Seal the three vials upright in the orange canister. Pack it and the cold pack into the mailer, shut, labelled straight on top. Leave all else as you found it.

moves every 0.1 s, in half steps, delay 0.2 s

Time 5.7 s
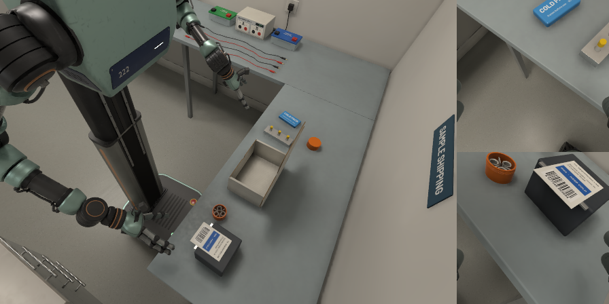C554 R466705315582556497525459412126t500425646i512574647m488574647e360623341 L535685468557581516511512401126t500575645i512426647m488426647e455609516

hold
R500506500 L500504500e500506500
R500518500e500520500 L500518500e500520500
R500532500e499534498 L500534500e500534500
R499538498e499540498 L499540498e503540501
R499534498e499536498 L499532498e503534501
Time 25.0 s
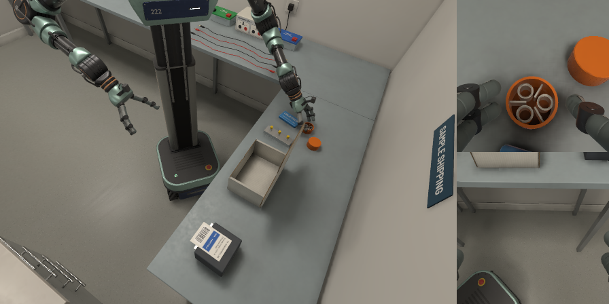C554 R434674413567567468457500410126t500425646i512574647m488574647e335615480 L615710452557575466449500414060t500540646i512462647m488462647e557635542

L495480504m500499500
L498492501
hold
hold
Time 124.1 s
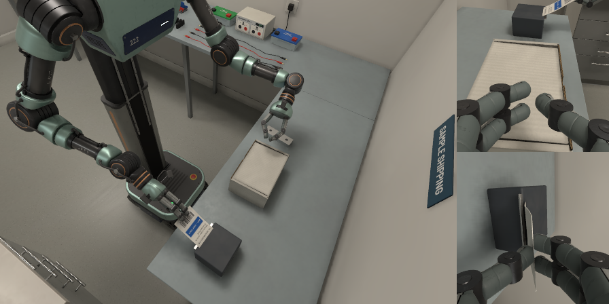C554 R479685323576544453537410476000t500494644i512506647m488507646e364641381 L556680402459550424412500547004t500511645i512490647m488490647e510641482

R568460558526466507500
R574472562521458509500
R576478561512450510500
R578480561505444509500
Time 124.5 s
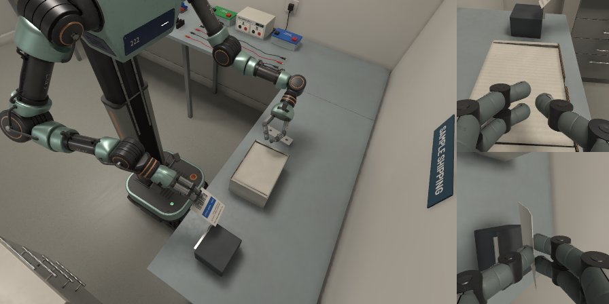C554 R492671333581554476546417469000t500494644i512506647m488507646e368641370 L556680401458550424413500549004t500511645i512490647m488490647e510640481

R577484557500442506500
R577488557497438503500
R573494558494436500500
R573502558494436496500
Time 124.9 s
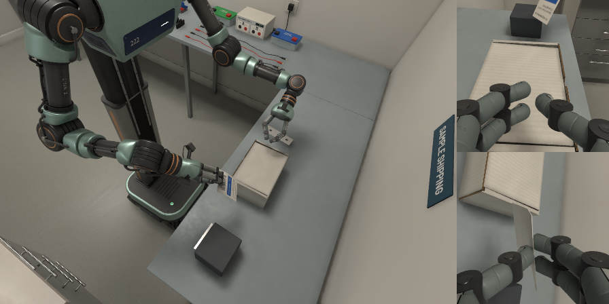C554 R508668346580560510561422486000t500494644i512506647m488507646e390649370 L556680401458550424412500548004t500511645i512490647m488490647e510640481

R571506555493438492500
R572508556493438488500
R572510556497438486500
R571510555499442485500
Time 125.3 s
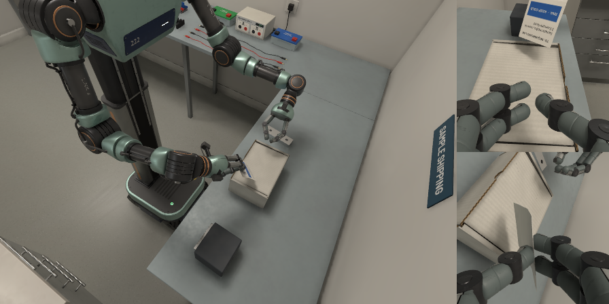C554 R524668359569559542557420518000t500494644i512506647m488507646e417651372 L556680401458550424412500548004t500511645i512490647m488490647e510640481

R568508552500444483500
R551508541501456485500
R535504532500468489500
R517502517500482494500
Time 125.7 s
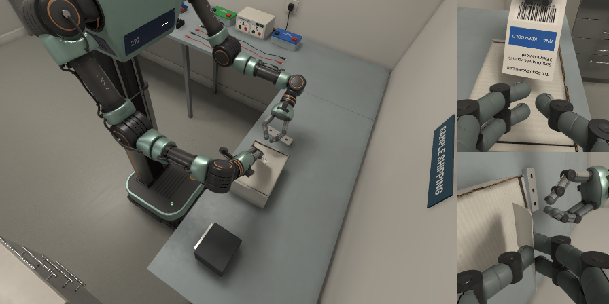C554 R540670371550553569535415539000t500494644i512506647m488507646e442643372 L557680401458550424412500548004t500511645i512490647m488490647e510640482

R505500507499494498500
hold
hold
hold
